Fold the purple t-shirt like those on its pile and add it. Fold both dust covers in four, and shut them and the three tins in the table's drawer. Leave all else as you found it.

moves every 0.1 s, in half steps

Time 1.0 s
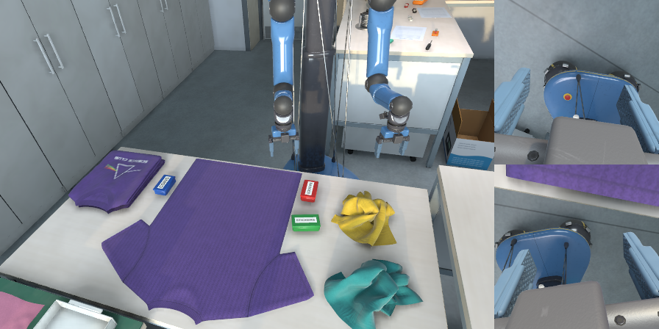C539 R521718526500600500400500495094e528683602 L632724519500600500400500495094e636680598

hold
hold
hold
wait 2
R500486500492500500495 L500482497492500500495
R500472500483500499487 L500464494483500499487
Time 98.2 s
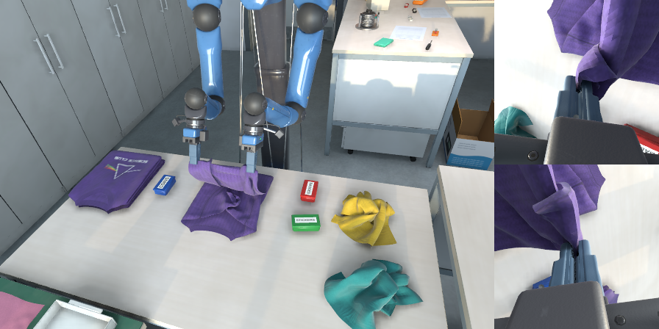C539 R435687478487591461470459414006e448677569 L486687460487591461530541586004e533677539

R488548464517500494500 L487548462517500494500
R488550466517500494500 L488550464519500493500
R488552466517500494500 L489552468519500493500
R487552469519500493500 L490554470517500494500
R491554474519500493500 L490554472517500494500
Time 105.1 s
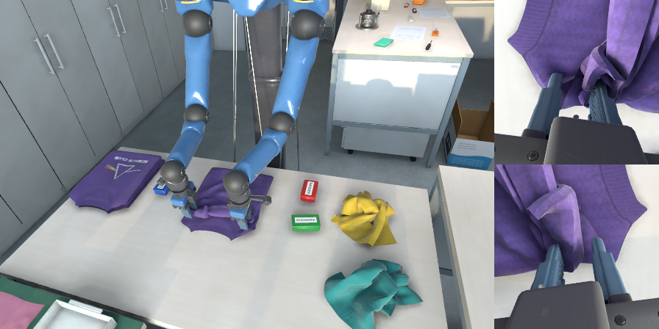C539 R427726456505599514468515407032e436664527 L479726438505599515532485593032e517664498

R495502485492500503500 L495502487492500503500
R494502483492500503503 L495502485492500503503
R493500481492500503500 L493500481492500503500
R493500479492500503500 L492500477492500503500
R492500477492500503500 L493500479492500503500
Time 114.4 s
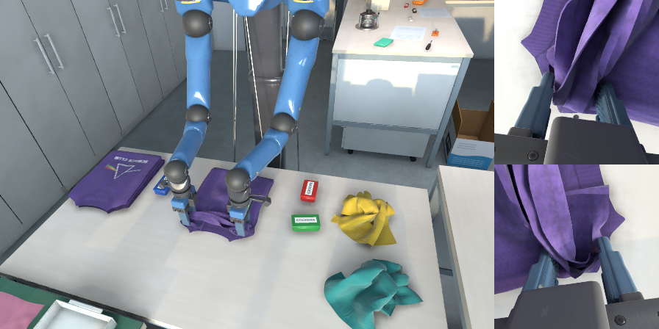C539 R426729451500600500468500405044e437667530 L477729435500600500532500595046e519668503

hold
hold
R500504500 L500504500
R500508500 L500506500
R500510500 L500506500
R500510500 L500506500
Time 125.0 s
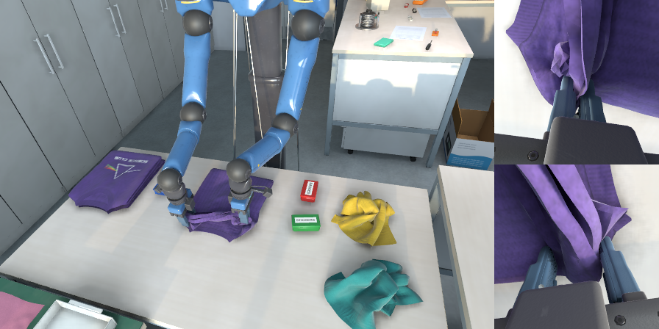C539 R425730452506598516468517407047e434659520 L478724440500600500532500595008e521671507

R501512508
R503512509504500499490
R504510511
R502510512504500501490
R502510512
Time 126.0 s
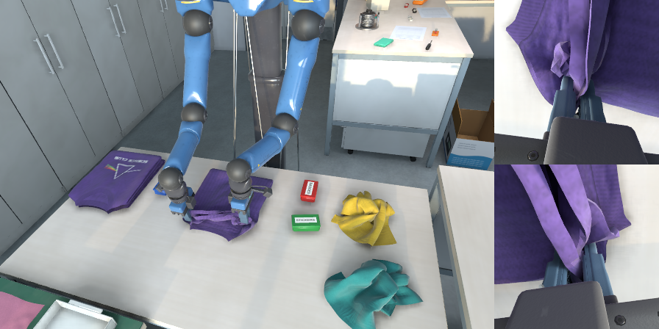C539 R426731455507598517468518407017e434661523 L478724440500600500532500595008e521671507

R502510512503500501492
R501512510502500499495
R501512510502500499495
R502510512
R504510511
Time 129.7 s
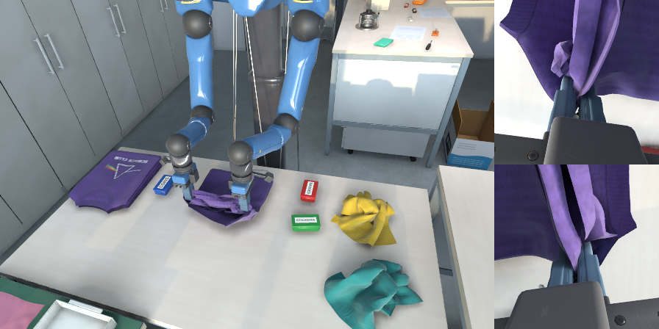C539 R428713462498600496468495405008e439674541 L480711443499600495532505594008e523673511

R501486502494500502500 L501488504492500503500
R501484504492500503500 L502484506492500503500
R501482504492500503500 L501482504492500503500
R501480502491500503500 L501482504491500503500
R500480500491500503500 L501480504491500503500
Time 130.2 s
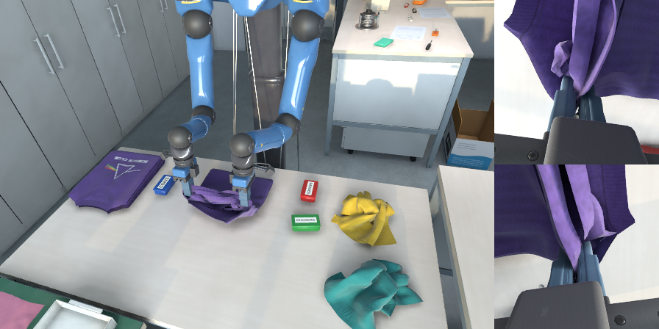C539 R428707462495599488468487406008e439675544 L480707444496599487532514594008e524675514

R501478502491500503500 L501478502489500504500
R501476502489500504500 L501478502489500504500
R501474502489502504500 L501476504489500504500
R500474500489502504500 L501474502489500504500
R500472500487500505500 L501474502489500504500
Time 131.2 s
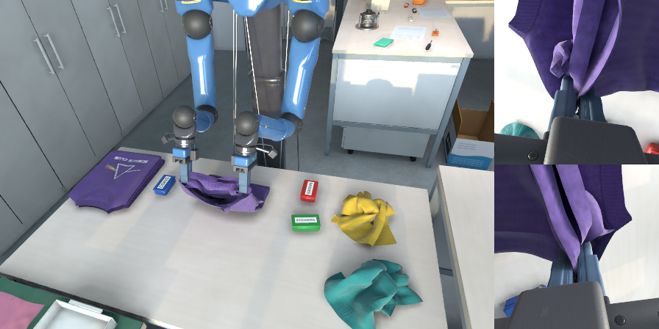C539 R428692462487593464470462412008e441678551 L480692445488593464530538587008e528678521

R499464498485500505500 L499464496485500505500
R499464496485500505500 L499464496483500506500
R498462494485500505500 L499464496483500506500
R498460494482500504500 L498462494483500506500
R498460494483500506500 L497460492483500506500
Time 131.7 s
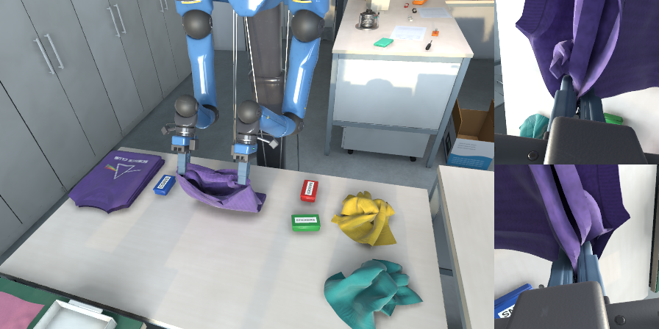C539 R428682461483585451472448419008e442679554 L480682443483585451528552580008e529679524

R497458492483500506500 L497458492483500506500
R497458492483500506500 L497456492483500506500
R497458492481500507500 L497456492483500506500
R497458491481500507500 L497458491481500507500
R497458491483500506500 L497458491481500507500
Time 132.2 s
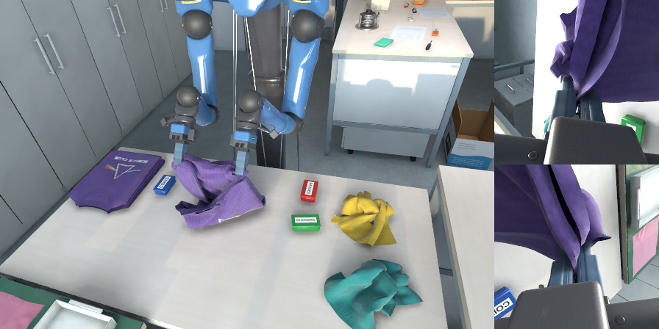C539 R427670458478575437476434429008e442679555 L479670441478575437525566571008e529679525

R497458491483500506500 L497458491483500506500
R497460491483500506500 L497460491483500506500
R497460491485500505500 L497460491485500505500
R496460489487500505500 L496460489487500505500
R496460489489500504500 L495460487489500504500
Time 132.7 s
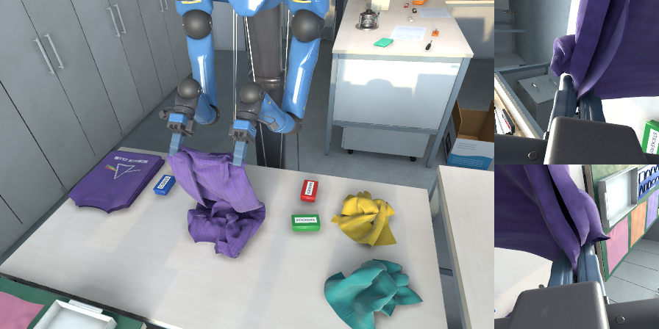C539 R426659455475564428479424439008e443679553 L478659438475564428521577561008e528679524

R495462487489500504500 L495462487489500504500
R495462485489500504500 L495462485489500504500
R495462485489500504500 L494462483487500505500
R494466483489500504500 L496466482487500505500
R493470481487500505500 L494470483489500504500
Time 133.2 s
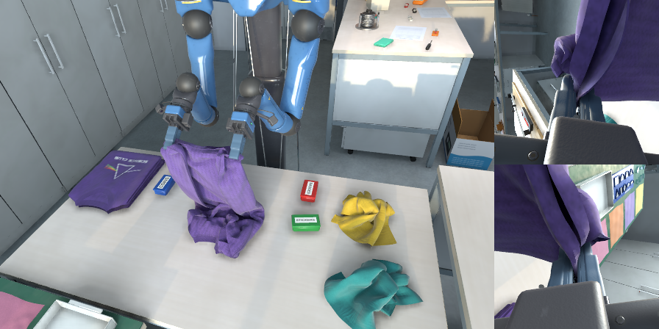C539 R425649451473555421482417448008e442677549 L476649433472555421518584552008e525677521

R493472479487500505500 L492472482489500504500
R491474480489500504500 L491474480489498504500
R490478476494494502500 L491478480492492503500
R488482470496488501500 L488482479496488501500
R484484465497486499500 L483484476498486501500
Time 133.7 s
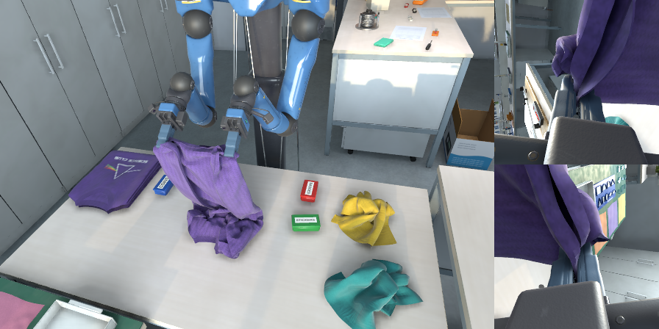C539 R422643444477549416487413452008e441675545 L474643427477549416513587547008e521675517

R480486460497484499500 L479486476498486501500
R474484454498486501500 L473486476498486501500
R470484451498486501500 L471484476498486501500
R468486445498486501500 L468484475500486500500
R463488443500486500500 L465486472500486500500
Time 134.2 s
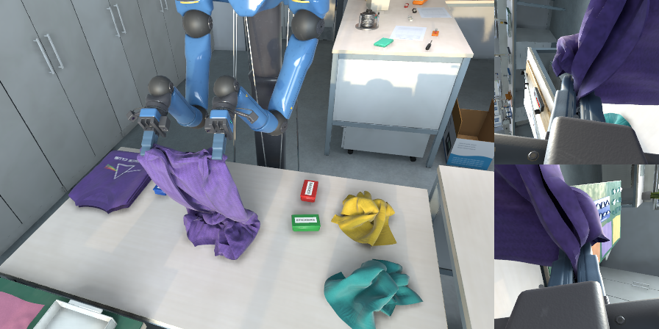C539 R414639429489549413493413452008e434670535 L465639420488549413507587548008e512669511

R461488442498488501500 L462488471498488501500
R460488440498488501500 L460490471498488501500
R459488438498488501500 L459490474498488501500
R458490438498488501500 L459490474498488501500
R458492438498488501500 L459492472498488501500
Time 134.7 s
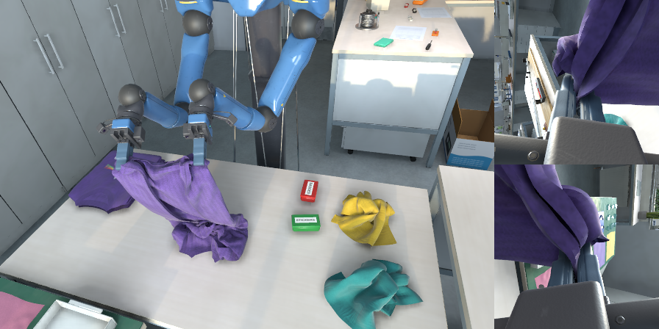C539 R402637412499548412499412452008e424660524 L454636412499548412501588548008e501661506

R458492438498490501500 L457492473498490501500
R458494438498490501500 L459494474498490501500
R458494440498490501500 L461494473498490501500
R461494442500490500500 L460494476500492500500
R464496445500492500500 L461496478500492500500
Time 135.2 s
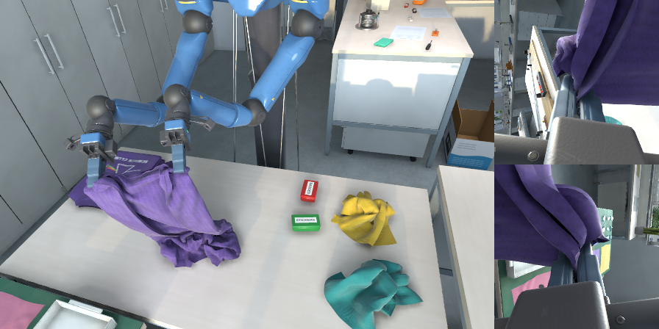C539 R390635395508548412504412453008e415645513 L442635404507547412497588547008e492650501

R465496449498492501500 L465496478498492501500
R466498450498492501500 L468496479499492503500
R469498454498494501500 L470498481499494503500
R473498459500494500500 L473498484500494500500
R485498475 L484498491
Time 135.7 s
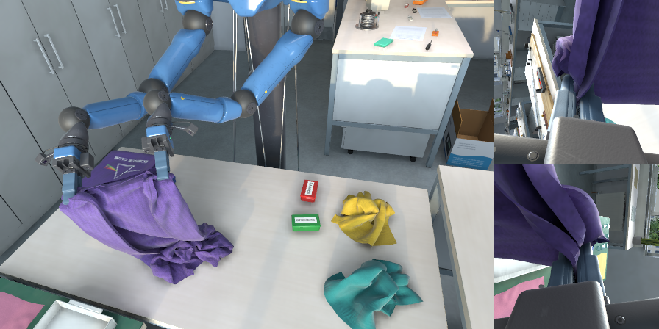C539 R382635382514547413506412454008e407625505 L434635399513547413494588546008e484638497

hold
hold
hold
hold
hold
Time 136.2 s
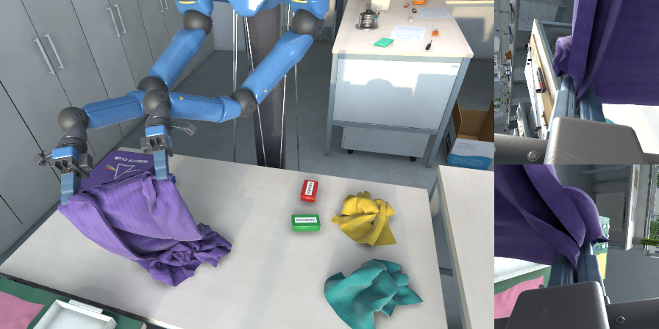C539 R382635382514547413507412453008e407623504 L434635399513547413493588546008e484637497

hold
hold
L501498502
hold
hold
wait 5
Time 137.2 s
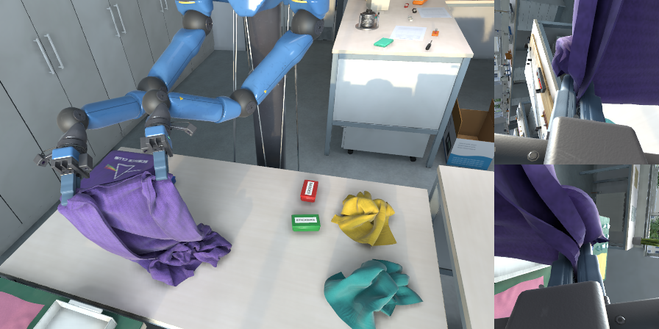C539 R382635382514547413507412453008e407623504 L434635399513547413494588546008e484637497

R510498518501502502500 L511500509500502500500
R521500535501506502500 L523500517501504502500
R528502543500506500500 L531500521501506502500
R532500548500506500500 L534500524500508500500
R533502552503508501500 L536502526502508499500
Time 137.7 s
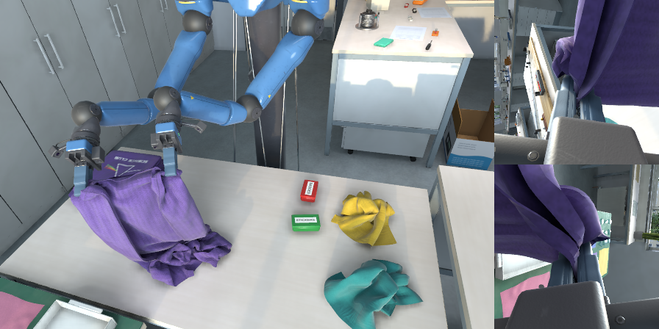C539 R387635391509548413505412453008e412638510 L440635403508548412496588547008e489646499

R534504556502510499500 L539502527502508499500
R535506558502510499500 L540506529503508501500
R538508561503508501500 L540508531503508501500
R541508564503510501500 L541508532502510499500
R542508566502510499500 L541508534502510499500
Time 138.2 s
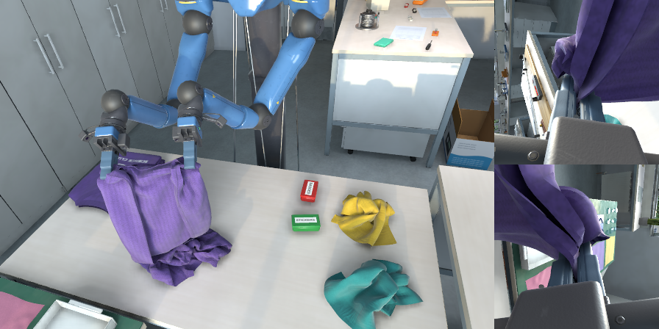C539 R397637407500550413501413450008e420654519 L451637411501550413500587550008e498657504

R542510566502510499500 L543510534503510501500
R540512567504512501500 L541512534503510501500
R540514567504512501500 L540512535502512499500
R538514567502512499500 L540512537504512499500
R540516567504512499500 L538514538504512501500
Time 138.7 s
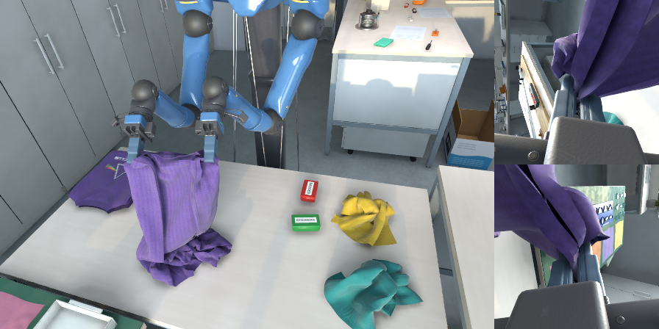C539 R408641426491551415495414449008e429666531 L462641421491552415506585552008e508667510

R539518565506512500500 L535516539504512501500
R539520563506512500500 L535520539506510498500
R539522563508510499500 L534522537508510497500
R539526563510510499500 L532524538510510499500
R537530559511510496500 L530526538510510499500
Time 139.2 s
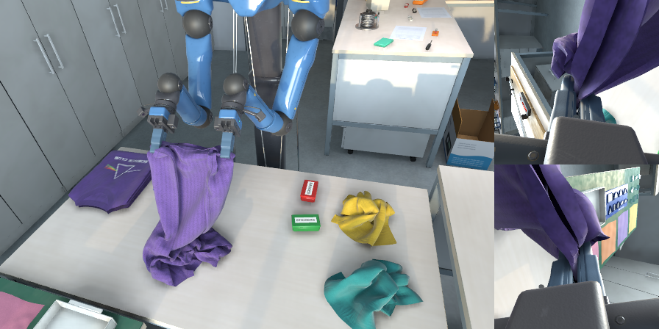C539 R419646444482557420488418444008e437674542 L472646432482557420512582556008e518674517

R535532558511510496500 L530530536509510497500
R532532555510510499500 L527532535509508497500
R528532552510510499500 L523532536511508496500
R525530548509508497500 L521530535509510497500
R521530543509506497500 L518530534509508497500
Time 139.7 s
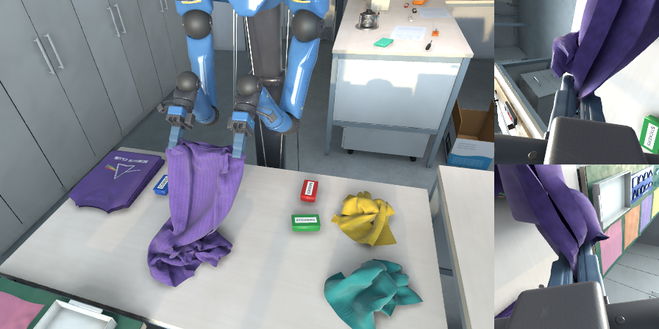C539 R427655459477565427481424438008e443679553 L479655442477565427520576561008e526678524

R518528538509506497500 L517528532509504497500
R515526537509504497500 L515526531509502497500
R512526534509500497500 L512526530509502497500
R512524530509500497500 L510522528509500497500
R512522528509500497500 L509522526509500497500
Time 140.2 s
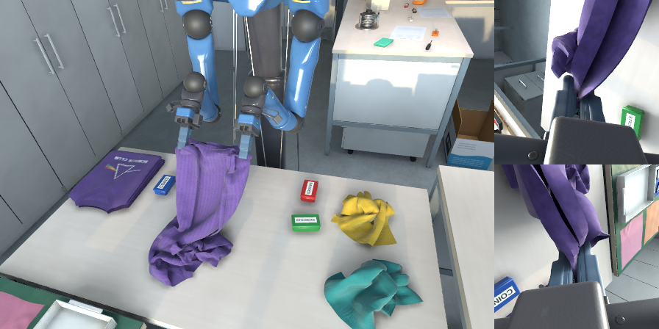C539 R431662468477570433478429433008e444681561 L482662450477570433523571567008e531681530

R509522526509500497500 L508522525509500497500
R508520523508500497500 L508520525508500497500
R507518519508500497500 L508518523508500497500
R504516518508500497500 L505516520508500497500
R503514514506500498500 L503514516506500498500
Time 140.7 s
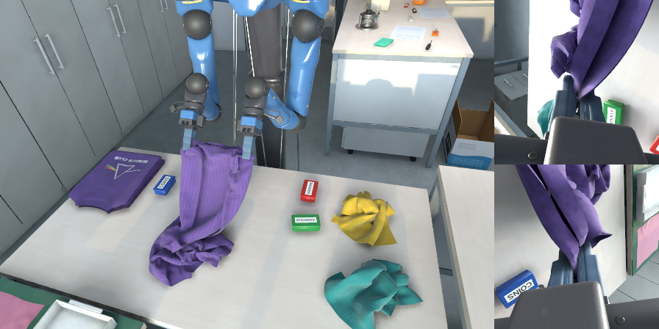C539 R433668475479576439476435428008e444682565 L485668457479576439525565572007e534682533

R501512510504500499500 L503512514506500498500
R502508506 L501508508
R501502502502500499500
hold
hold
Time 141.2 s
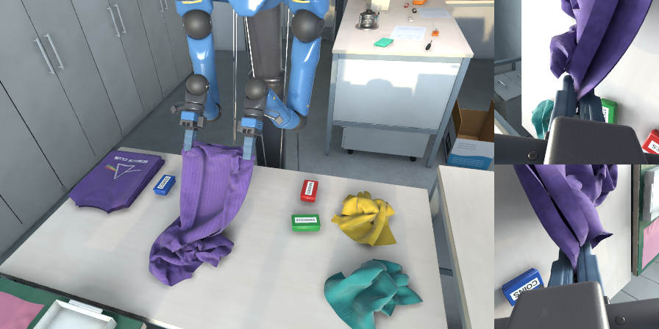C539 R433670476479578441475437426008e444682566 L485670459480578441525563574007e534682534

hold
B499500500
L501498502 B493500500
B482500500
B469500500
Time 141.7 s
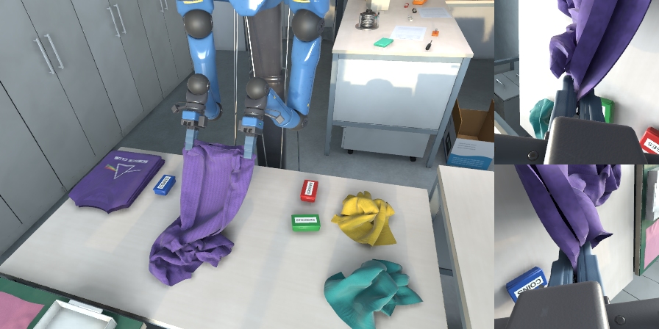C539 R435671480479578441475438426008e445682569 L486671462480578441525562574007e535682537

B458500500
B449500500
B442500500
B439500500
B439500500
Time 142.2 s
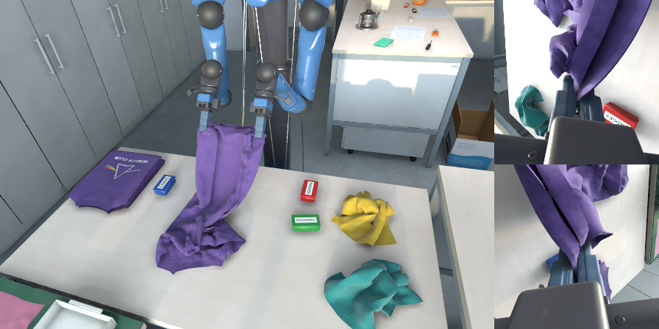C539 R445670510479578441475437426008e455682597 L497670493480578441525563574007e545682565

B441500499
B445500499
B452500500
B461500500
B472500500
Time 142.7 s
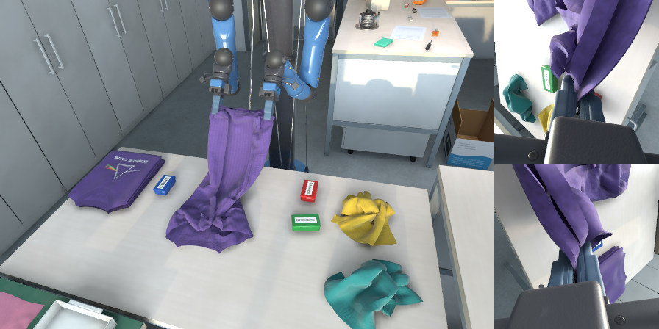C539 R454669537479578440475437427008e464682624 L506669519479578440525563573007e554682592

B484500500
hold
hold
hold
hold
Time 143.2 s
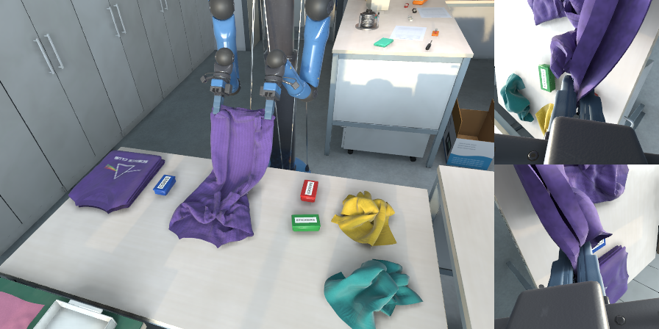C539 R454670537479578441475437426008e465682628 L506670519480578441525563574007e556682596

hold
hold
hold
hold
hold
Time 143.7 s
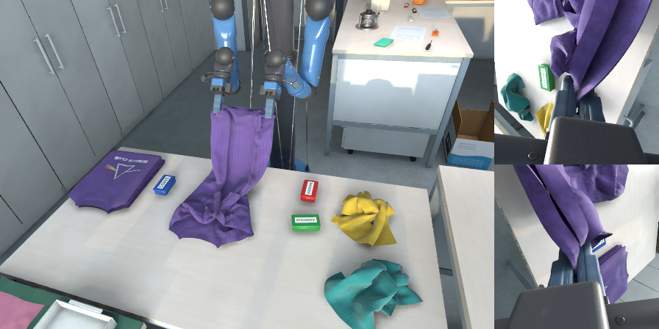C539 R455670538479578441475437426008e466682628 L506670520479578441525563574007e556682596

hold
hold
hold
R502504512502500499500 L504506511502500499500
R506512523506500498500 L506512523506500498500
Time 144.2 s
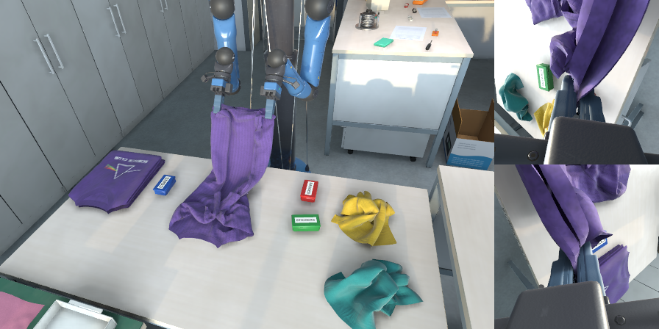C539 R455671540479579442475438426008e466682629 L507671522480579442526562574007e556682597

R507518532508500497500 L507518532508500497500
R507522533508500497500 L508522535508500497500
R509524537509500497500 L509524539509500497500
R508528542511500496500 L512528540511500496500
R509532544511500494500 L510530541511500496500
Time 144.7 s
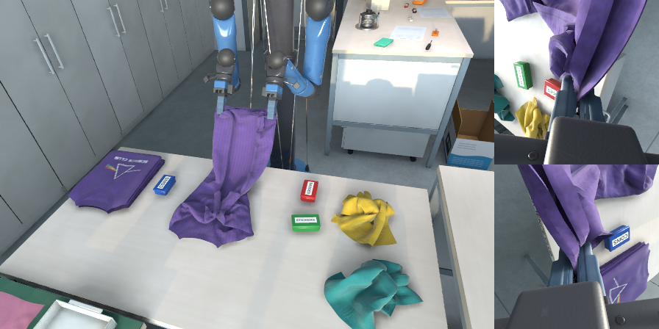C539 R457678550482584449473446420008e465683637 L509678532482584448527555579007e561683602

R509534545511500494500 L509534544511500496500
R508536546513500495500 L509538545513500495500
R509538545513500495500 L510538547515500495500
R510542547515500495500 L510540547515500495500
R508544548517500494500 L510544547515500495500
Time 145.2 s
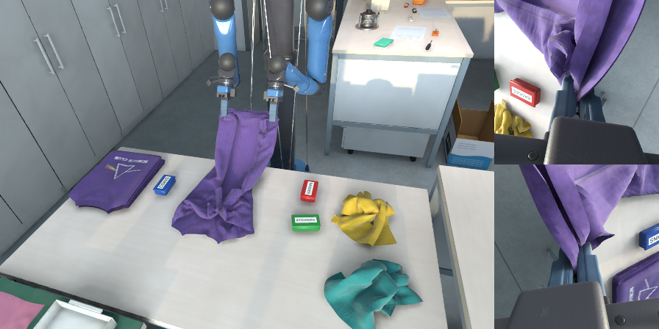C539 R460689563486591460471457414008e465683650 L512689545486590459529543585007e568683609

R508546546517500494500 L510546547517500494500
R507548544515500495500 L509548545517500494500
R506548542515500495500 L508548542517500494500
R506546540515500495500 L507548538515500495500
R506546536513500495500 L506546536513500495500
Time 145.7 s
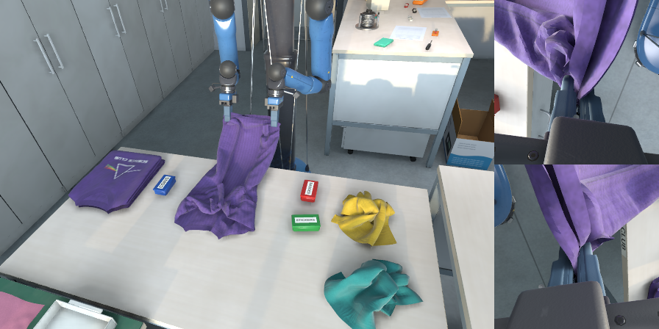C539 R461701574490596472469470410008e464682661 L514701555491595472531530590007e575683614

R505546532511500496500 L505546532512500498500
R502544529509500497500 L504544528510500499500
R502542525508500497500 L505542526509500497500
R502538523508500497500 L501538521508500497500
R500536519508500497500 L502536518508500497500
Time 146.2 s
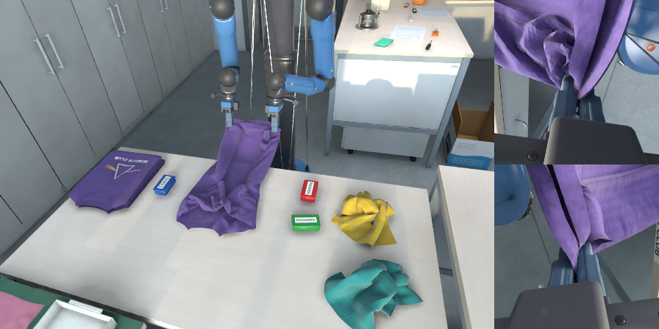C539 R462714582493598481468480407007e465680669 L515714564494598481531520593007e581682618

R501532515506500498500 L501532516506500498500
R502526512504500499500 L500524513506500498500
R501514508 L500514506
L501504502
hold
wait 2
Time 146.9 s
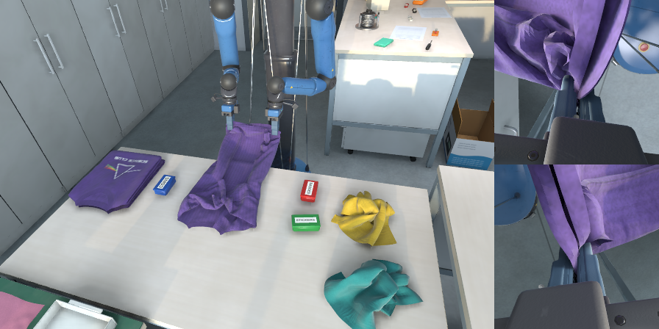C539 R462719584494598483468482407007e465679672 L515719566495599484532517593007e582681618

hold
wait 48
R497482492498500501500 L497482492498500501500
R494464483496500501500 L495464485494502502500
R492460477494500502500 L492460477494502502500
R491464474494500502500 L491464474494500502500
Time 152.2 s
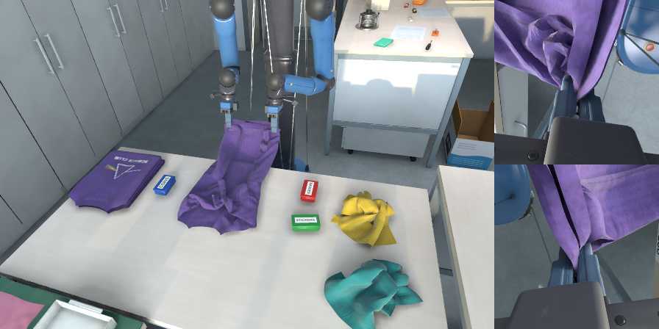C539 R461713581493598480468479407007e465680668 L514713563493598481532521592007e580682617

R489468470494500502500 L489468470494500502500
R488470466494500502500 L489470468494500502500
R488476464496500501500 L488474464496500501500
R486480460498500501500 L486478460498500501500
R484480453 L484482453
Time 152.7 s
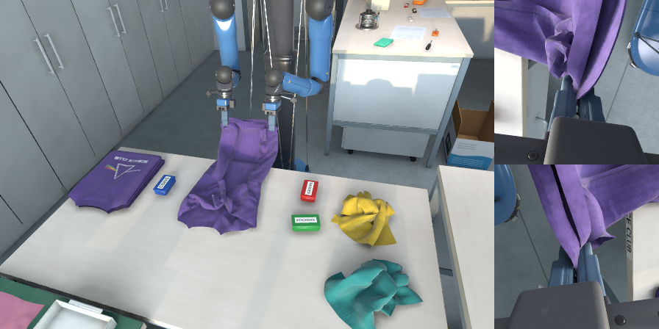C539 R458705571492597476469475408007e466682657 L511705553492597476532525591007e572683612

R481482445 L481484445
R479484440 L480484441
R479488440502500499500 L479486440502500499500
R482492441 L479492440
R482498441504500499500 L480498441504500499500
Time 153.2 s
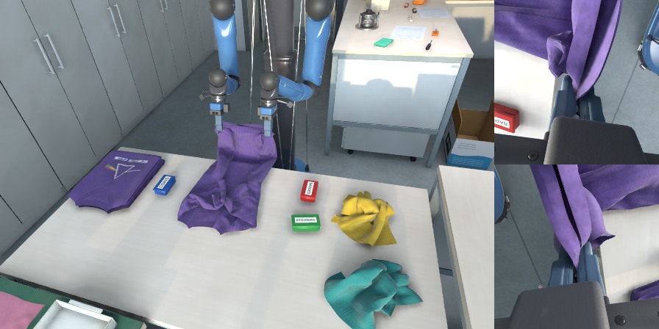C539 R452702555492597477468476408007e464683638 L505702537492597477532524592007e559683600

R480508443508500497500 L480508443508500497500
R480520443509500497500 L480520443509500497500
R480532443509500497500 L481532445509500497500
R481538445509500497500 L482538447511500496500
R484538453511500496500 L484538453511500496500
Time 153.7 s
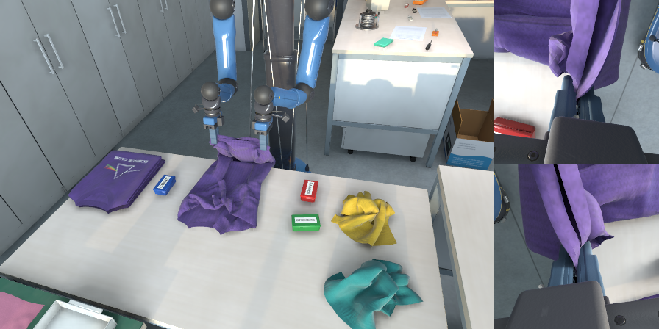C539 R447708539495599486468485406007e461680620 L500708521495599486532514594007e549679587

R486536460511500496497 L488536460509500497500
R489532470509500497500 L489532470509500497500
R492528477509500497500 L492528477511500496500
R494524483509500497500 L494524483510500499500
R495518487509500497509 L495518487510500499510
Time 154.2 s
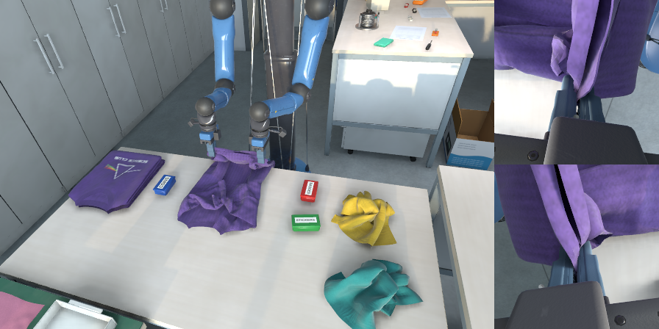C539 R444717531499600496468496405007e459676609 L497717513499600496533504594007e544675577

R497510492506500498500 L497510491
R498502494504500499524 L498500494504500499525
R499498498 L499496498
R499494498500500500524 L499496498500500500537
R499494498 L499496498
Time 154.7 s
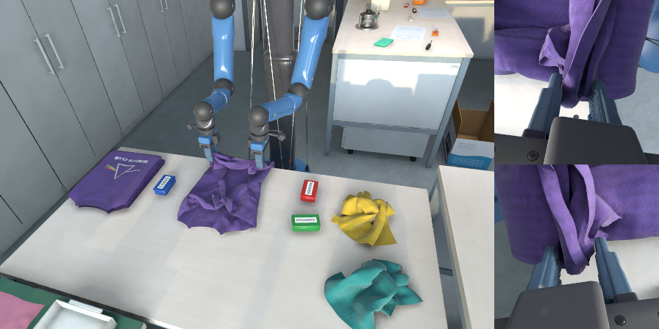C539 R443718529500600500468501405045e458675606 L496718511500600500533500594038e543673575

R499492496498500501505 L499492498498500501512
R501486496496500501500 L499486496496500501500
R500478494492500503500 L498480494492500503500
R498466494489500504500 L498466494489500504500
R498454494487500505500 L498454494489500504500
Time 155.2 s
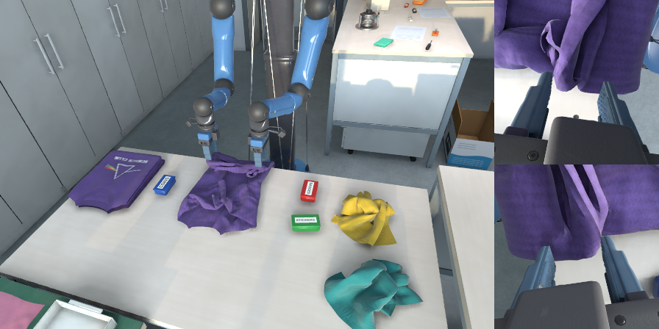C539 R443713527498600495468494406050e458675607 L496713509497600495533506594050e543674575

R498452494487500505500 L497452492489500504500
R497458491489500504497 L497456491487500505497
R493464486487500505500 L497464484487500505500
R486470479485500505495 L498470475486500503500
R479474471487500505500 L498474465484500503500
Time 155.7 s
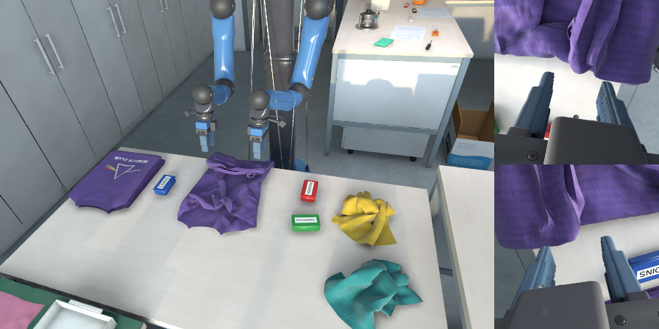C539 R441702524494598482468481407046e458675607 L495702505494598482532519593047e543674576

R472474463487500505497 L498474456485500505495
R466476457485500505500 L498476446485500505500
R462480452485500505497 L499480437485500505500
R460482446485500505500 L500482432485500505500
R460484446485500505500 L500484434485500505500
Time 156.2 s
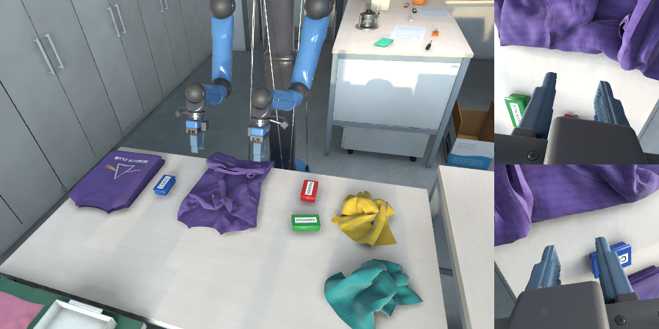C539 R433696513490595470469468410040e455672601 L494696492489595470531532589042e542671570

R474492469 L501492460
R493498492 L500496487496500501497
R500498500498500501500
hold
R501498502
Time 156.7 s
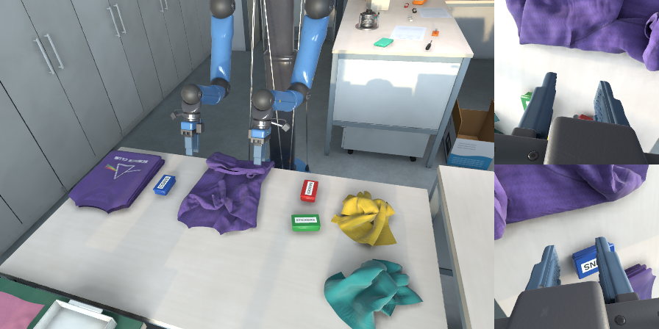C539 R428695507488593465470463412040e454671599 L495695485488593464531538587040e542670568

hold
hold
hold
hold
hold
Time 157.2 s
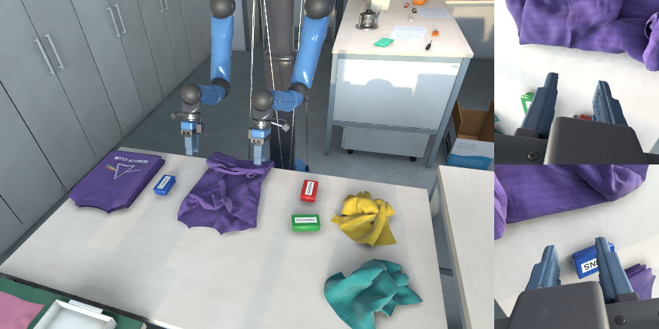C539 R428695507488593465470463412040e454671599 L495695485488593464531538587039e542670568

B503500500
L500500500 B508500500
B514500500
B519500500
B523500500
